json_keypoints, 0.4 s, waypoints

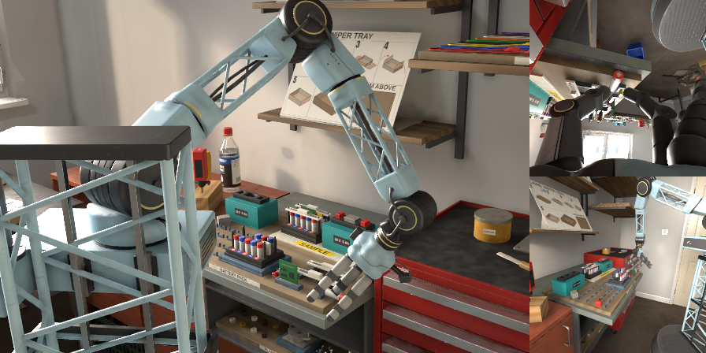R 407 -359 925, 28 56 -78, -92 39 -5, 21, tips 0 -24 175, 30 123 159, 0 20 176, -30 123 159. Base. Camera -934 -416 1633, 94 16 -31, 16 -99 -4
{"arm": {"points": [374.4, -425.3, 1019.4, 426.2, -366.5, 926.3, 388.7, -350.7, 924.3], "thumb": [0.0, -24.5, 175.0], "index": [30.3, 122.7, 158.5], "middle": [0.0, 19.6, 176.3], "ring": [-30.3, 122.6, 158.6]}, "base": [0.0, 0.0, 0.000]}

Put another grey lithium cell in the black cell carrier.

{"arm": {"points": [361.2, -430.5, 1007.2, 425.0, -376.6, 918.1, 386.5, -350.9, 918.1], "thumb": [0.0, -26.1, 175.8], "index": [30.3, 123.9, 157.4], "middle": [0.0, 23.6, 177.7], "ring": [-30.3, 124.5, 156.8]}}
